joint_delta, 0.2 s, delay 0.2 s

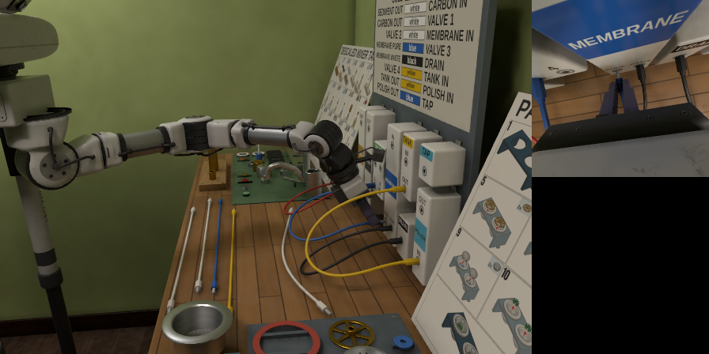R joints -38 90 87 81 -68 -71 -46, 945 -20 84, 50 0 -86, 0 -100 0, 11. Torso joints 637. Base. Camera 659 -950 505, 5 95 -31, 100 -6 -4

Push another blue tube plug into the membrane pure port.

R510498498480499503512489 B500500500
